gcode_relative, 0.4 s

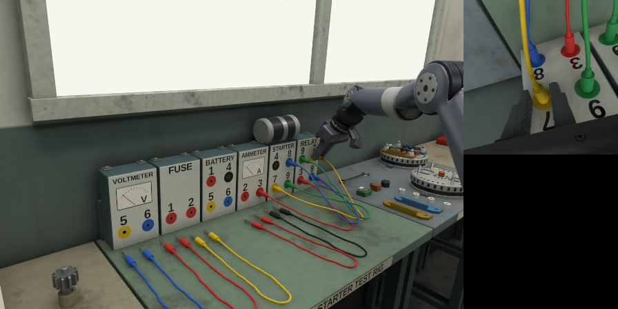R 741 -182 118, 53 10 -84, -19 98 0, 24. Base. Camera -78 557 423, 85 -44 -28, -45 -89 3

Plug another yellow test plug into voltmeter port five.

G91 G1 X-26.7 Y26.4 Z23.7 A-0.2 B0.5 C-0.1 S24.2
